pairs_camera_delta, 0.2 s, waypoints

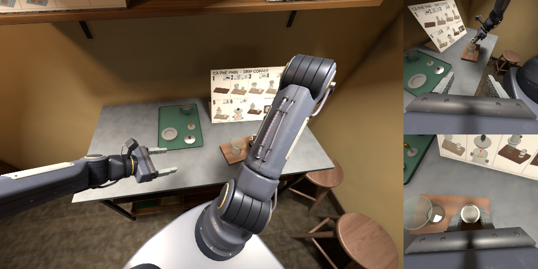R 275 26 859, -27 11 96, 88 -38 29, 38. L -120 91 591, 74 -2 68, 50 69 -53, 79. Base. Camera 764, 0 -61 -80

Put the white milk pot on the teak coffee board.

R: position x=+0 y=+1 z=+2 grip=-4 | L: position x=+0 y=+0 z=+0
